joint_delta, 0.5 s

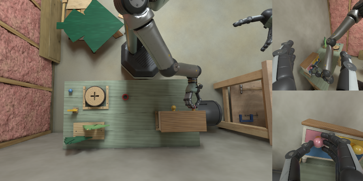R joints 54 7 -112 53 -40 -104 -114, 635 -225 149, 72 -69 0, -66 -69 30, 24, tips 0 -19 144, 23 18 146, 0 22 147, -23 18 146. L joints 45 43 -24 105 -64 39 127, 498 55 558, -13 -99 -7, -94 14 -32, 126, tips 0 76 145, 23 -74 147, 0 -74 147, -23 -74 147. Torso joints 936. Base. Camera 376 -503 1190, -7 8 -99, 70 71 0

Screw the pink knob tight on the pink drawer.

R524529415565786499933484t500507498i500497500m500492498r500497500 L500500500499500500500500 B500500500
